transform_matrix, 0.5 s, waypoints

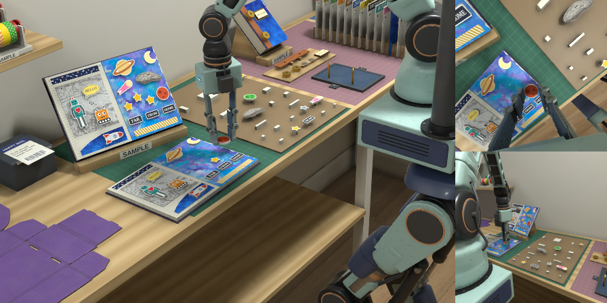R 427 233 64, -1 -1 -100, -47 -88 1, 33. Base. Camera -633 1444 917, 57 -66 -49, -77 -63 -4
matrix: 0.885 -0.466 -0.010 0.427 -0.466 -0.885 -0.005 0.233 -0.006 0.009 -1.000 0.064; gripper: 0.033
base: 0.000 0.000 0.000

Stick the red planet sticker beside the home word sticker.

matrix: 0.884 -0.467 -0.010 0.426 -0.467 -0.884 0.002 0.241 -0.010 0.003 -1.000 0.055; gripper: 0.029
